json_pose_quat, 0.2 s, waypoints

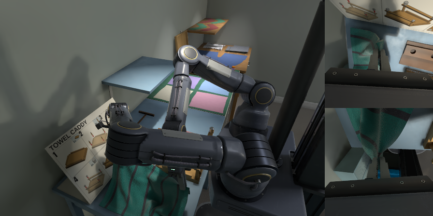R 249 187 139, -28 20 -94, 0 -98 -21, 5. L 547 174 141, 0 20 -98, 7 -98 -20, 4. Base. Camera 125 654 794, 34 -77 -54, -91 -41 0
{"right": {"position": [0.249, 0.187, 0.139], "rotation": [0.103, -0.985, -0.015, 0.138], "gripper": 0.005}, "left": {"position": [0.547, 0.174, 0.141], "rotation": [0.100, -0.994, -0.033, -0.001], "gripper": 0.004}, "base": [0.000, 0.000, 0.000]}

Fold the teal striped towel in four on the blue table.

{"right": {"position": [0.246, 0.179, 0.163], "rotation": [0.121, -0.983, -0.018, 0.137], "gripper": 0.007}, "left": {"position": [0.552, 0.170, 0.164], "rotation": [0.123, -0.992, -0.019, -0.002], "gripper": 0.002}}
